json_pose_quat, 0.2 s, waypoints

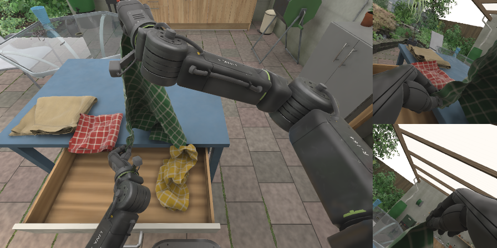R 556 143 1210, 74 39 -55, 49 26 83, 0, tips 12 39 105, 18 44 106, 4 38 105, -10 39 103, -23 40 92. L 433 203 877, 90 -15 -42, -19 -98 -7, 0, tips 11 -36 105, 16 -43 105, 2 -41 106, -10 -38 102, -23 -40 92. Base. Head 0 50. Camera 130 1 1364, 64 0 -77, 0 -100 0
{"right": {"position": [0.556, 0.143, 1.210], "rotation": [0.245, 0.453, 0.756, 0.405], "gripper": 0.000, "thumb": [0.012, 0.039, 0.105], "index": [0.018, 0.044, 0.106], "middle": [0.004, 0.038, 0.105], "ring": [-0.010, 0.039, 0.103], "little": [-0.023, 0.040, 0.092]}, "left": {"position": [0.433, 0.203, 0.877], "rotation": [0.024, 0.836, -0.098, 0.539], "gripper": 0.000, "thumb": [0.011, -0.036, 0.105], "index": [0.016, -0.043, 0.105], "middle": [0.002, -0.041, 0.106], "ring": [-0.010, -0.038, 0.102], "little": [-0.023, -0.040, 0.092]}, "base": [0.000, 0.000, 0.000], "head": [0.000, 0.871]}

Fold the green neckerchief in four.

{"right": {"position": [0.555, 0.119, 1.207], "rotation": [0.248, 0.456, 0.751, 0.409], "thumb": [0.015, 0.055, 0.098], "index": [0.017, 0.032, 0.101], "middle": [0.004, 0.034, 0.103]}, "left": {"position": [0.438, 0.209, 0.882], "rotation": [0.001, 0.829, -0.144, 0.540], "thumb": [0.014, -0.053, 0.098], "index": [0.016, -0.031, 0.101], "middle": [0.003, -0.037, 0.103], "ring": [-0.010, -0.039, 0.102], "little": [-0.023, -0.040, 0.091]}, "head": [-0.003, 0.871]}
